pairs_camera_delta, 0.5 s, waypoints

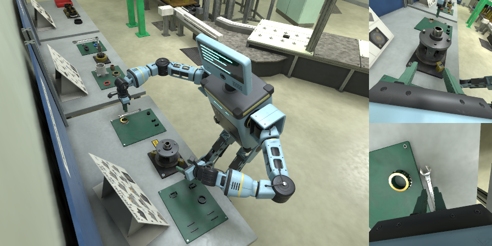R -414 -95 1655, -6 73 68, -51 -61 61, 17. L -4 219 1236, -56 -11 82, 78 -41 48, 64. Base. Camera 1134, 5 -72 -69

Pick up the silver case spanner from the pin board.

R: position x=+1 y=+29 z=+29 rotation rx=+0.5 ry=-0.7 rz=-0.7 | base forward=+0 left=+0 turn_left=+0.0
